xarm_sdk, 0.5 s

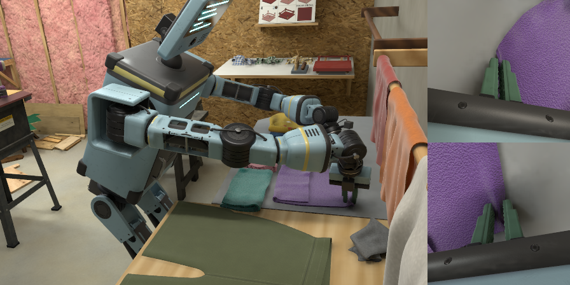R 689 -65 857, 4 30 -95, 100 -10 1, 15. L 672 132 859, 41 -52 -75, -79 -61 0, 5. Base. Camera 689 -1219 1512, -32 87 -38, 94 32 -7
right.set_servo_cartesian([689.5, -64.6, 857.1, 179.5, -17.9, 84.5])
right.set_gripper_position(113)
left.set_servo_cartesian([671.6, 132.4, 859.4, -179.7, -41.3, -52.3])
left.set_gripper_position(36)
base.move(0.0, 0.0, 0.0)

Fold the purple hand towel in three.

right.set_servo_cartesian([684.2, -64.6, 853.2, 179.9, -17.9, 84.3])
right.set_gripper_position(55)
left.set_servo_cartesian([672.2, 132.2, 858.6, -179.7, -41.3, -52.3])
left.set_gripper_position(47)
base.move(-0.1, 0.0, 0.0)
